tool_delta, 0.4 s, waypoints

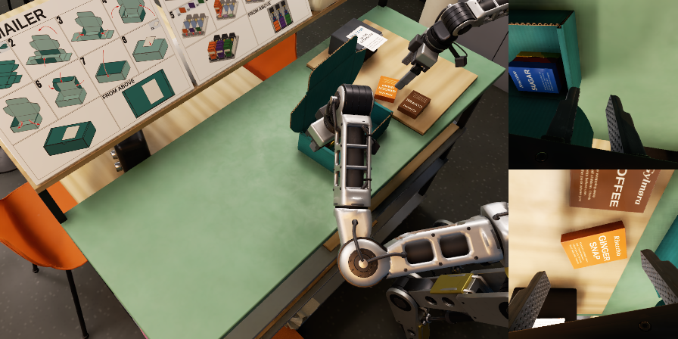R 419 833 940, -35 93 14, -36 0 -93, 98. L 153 773 637, -14 94 31, -83 6 -56, 30. Base. Camera 925, 0 81 59, 100 0 0

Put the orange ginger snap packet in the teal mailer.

R502504567500500500502 L500500500 B500500500
